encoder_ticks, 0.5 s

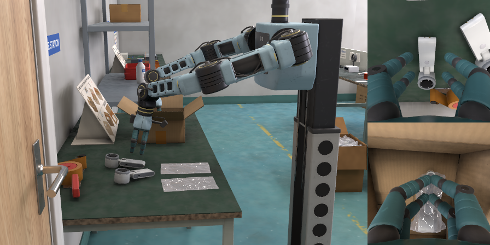R joints 65 56 -84 69 93 -69 10, 519 -368 823, 0 18 -98, 100 0 0, 0, tips 19 -2 130, 19 10 131, -19 6 132, -19 -7 133. L joints 71 2 -93 52 67 -67 -40, 583 1 829, 21 -2 -98, 9 100 0, 49, tips 18 32 131, 19 -32 131, -19 -32 131, -19 32 131. Torso joints 726. Base. Camera 540 1588 1328, -8 -97 -25, -100 8 -1
2792,2686,1087,2837,3104,1262,2167,0,19,-2,130,19,10,131,-19,6,132,-19,-7,133,2860,2076,993,2643,2813,1280,1591,49,18,32,131,19,-32,131,-19,-32,131,-19,32,131,726,0,0,2048

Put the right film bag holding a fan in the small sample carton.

2791,2685,1087,2836,3104,1263,2167,0,19,10,124,19,-12,120,-19,-16,120,-19,17,119,2841,2056,987,2607,2800,1304,1581,49,18,33,131,19,-33,131,-19,-32,131,-19,31,131,726,0,0,2048
